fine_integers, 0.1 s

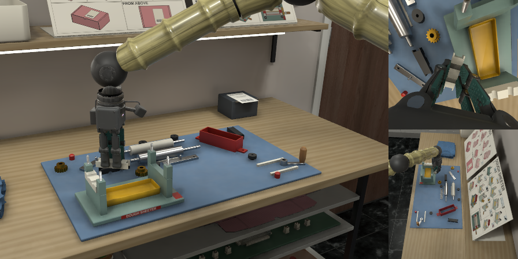R 750 -721 89, 1 -1 -100, 27 96 0, 23. Base. Camera 748 291 562, -19 -91 -37, -98 19 3
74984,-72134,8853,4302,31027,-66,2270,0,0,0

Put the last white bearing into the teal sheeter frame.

71755,-69889,12117,9069,30045,-84,1379,-2,0,0
